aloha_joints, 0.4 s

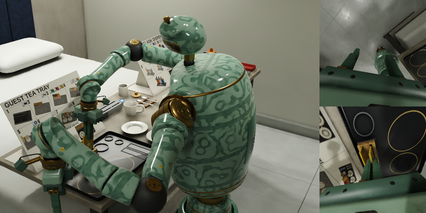R joints 112 4 -108 85 -101 80 159, 498 55 106, 3 11 -99, -97 24 -1, 4. L joints -34 75 68 113 149 -148 93, 329 532 198, 0 0 -100, 38 -93 0, 70. Torso joints 243. Base. Camera -199 1261 903, 28 -85 -44, -95 -31 0
[-0.602, 1.306, 1.190, 1.981, 2.601, -2.591, 1.621, 0.64, 1.956, 0.072, -1.880, 1.491, -1.771, 1.388, 2.782, 0.03, 0.243, 0.000, 0.000, 0.000]

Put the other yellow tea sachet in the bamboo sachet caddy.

[-0.602, 1.305, 1.191, 1.981, 2.601, -2.591, 1.621, 0.64, 1.938, 0.075, -1.889, 1.495, -1.784, 1.372, 2.793, 0.00, 0.243, 0.000, 0.000, 0.000]
